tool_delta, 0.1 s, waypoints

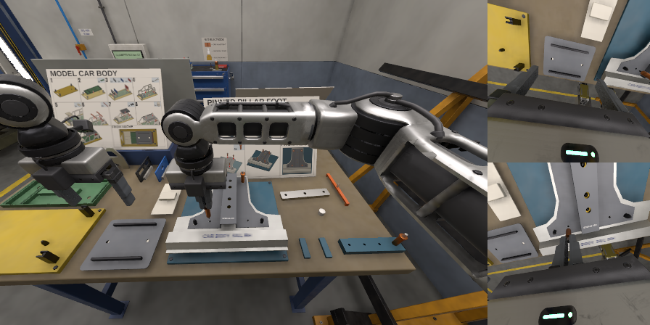R -92 323 244, 0 100 0, 100 0 2, 5. L -310 284 225, 0 100 0, 100 0 0, 110. Base. Head 0 39. Camera 450, 0 63 78, 100 0 0

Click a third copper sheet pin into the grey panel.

R500500517500501499495 L500501501500500500500 B500500499 E498499
